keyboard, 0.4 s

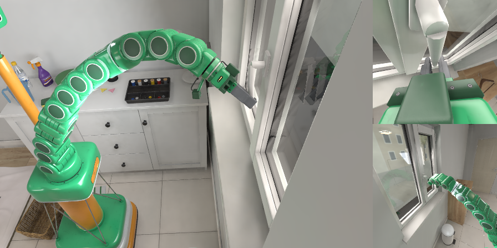R 151 484 560, 74 51 -43, -15 -49 -86, 21. Camera 1906, -4 71 70, 100 6 0

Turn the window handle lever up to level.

> a1 r16 s23 k16 x21
